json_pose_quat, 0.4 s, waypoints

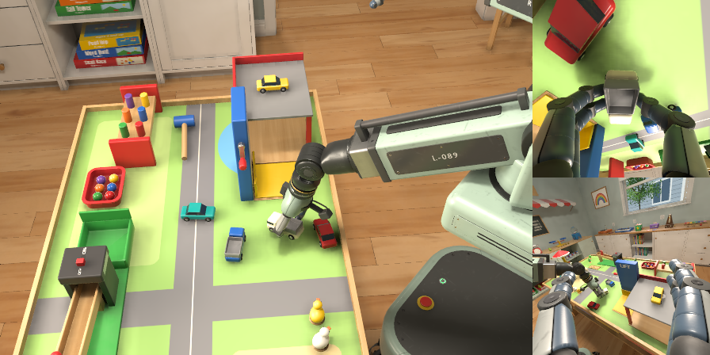R 602 -62 1045, 22 97 -13, 96 -24 -13, 126, tips 0 -75 146, 12 74 147, -12 74 147. L 481 333 666, 25 6 -97, -15 99 2, 34, tips 0 26 145, 12 -26 146, -12 -26 146. Camera -73 957 1681, 49 -50 -71, -74 -67 -4
{"right": {"position": [0.602, -0.062, 1.045], "rotation": [0.446, -0.616, -0.428, -0.488], "gripper": 0.126, "thumb": [0.000, -0.075, 0.146], "index": [0.012, 0.074, 0.147], "middle": [-0.012, 0.074, 0.147]}, "left": {"position": [0.481, 0.333, 0.666], "rotation": [0.130, -0.073, 0.989, 0.021], "gripper": 0.034, "thumb": [0.000, 0.026, 0.145], "index": [0.012, -0.026, 0.146], "middle": [-0.012, -0.026, 0.146]}}

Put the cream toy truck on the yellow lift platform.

{"left": {"position": [0.498, 0.315, 0.701], "rotation": [0.130, -0.111, 0.985, 0.029], "gripper": 0.020, "thumb": [0.000, 0.007, 0.139], "index": [0.012, -0.011, 0.142], "middle": [-0.012, -0.010, 0.142]}}
